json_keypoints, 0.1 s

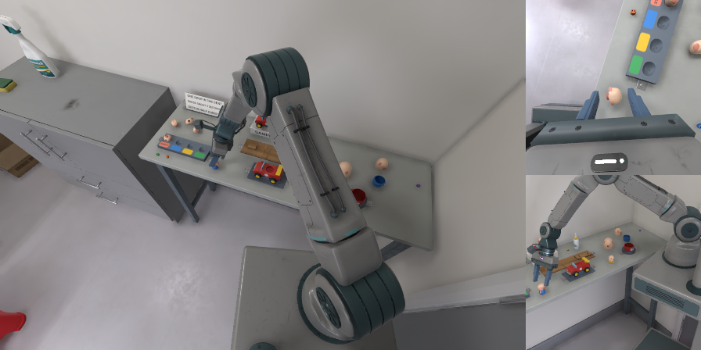R 522 391 70, -6 42 -90, 99 12 -1, 52. Base. Camera -7 156 789, 54 4 -84, 8 -100 0
{"arm": {"points": [529.5, 340.5, 178.5, 486.7, 386.6, 70.2, 558.0, 395.5, 69.7]}, "base": [0.0, 0.0, 0.000]}

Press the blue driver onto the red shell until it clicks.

{"arm": {"points": [531.5, 340.2, 161.4, 487.3, 385.0, 53.1, 558.3, 396.0, 52.5]}, "base": [0.1, 0.0, 0.000]}
